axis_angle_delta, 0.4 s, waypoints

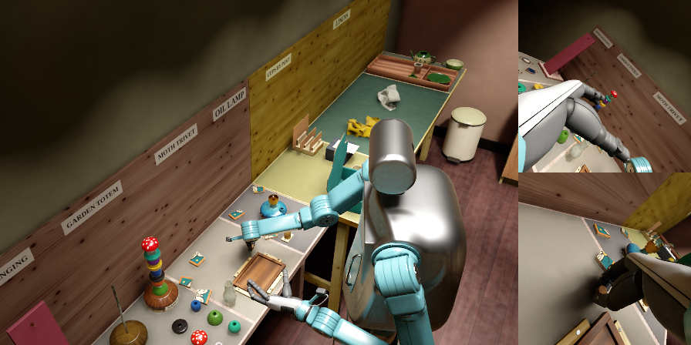R 516 -278 19, 0 0 -100, 7 -100 0, 13, tips 15 33 124, 24 60 126, 6 62 126. L 386 102 296, 51 -86 7, -86 -51 0, 96, tips 15 12 123, 21 -106 124, 4 -106 125. Base. Camera 237 1050 1458, 14 -78 -61, -99 -17 -1

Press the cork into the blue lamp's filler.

right position: -0.8 -1.2 3.0; rotation: 0.27 0.90 -0.33 0.4; gripper: 0.0; thumb: 0.1 1.2 -0.4; index: -0.1 -0.5 -0.2; middle: 0.0 -0.7 -0.3
base: -0.1 0.0 0.0
